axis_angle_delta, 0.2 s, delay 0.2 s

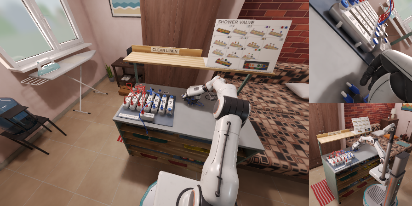R 798 22 881, 24 2 -97, 2 100 2, 12, tips 24 43 155, 25 90 157, 9 61 105, -14 57 94, -31 56 85. Base. Head 14 43. Camera 23 175 1541, 71 17 -69, 23 -97 0

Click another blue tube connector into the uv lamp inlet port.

position: -0.1 0.4 1.3; gripper: 3.2; thumb: -0.3 -1.5 0.8; index: -0.3 1.6 0.9; middle: 0.0 0.0 0.0; little: 0.0 0.0 0.0
base: 0.0 0.0 0.0
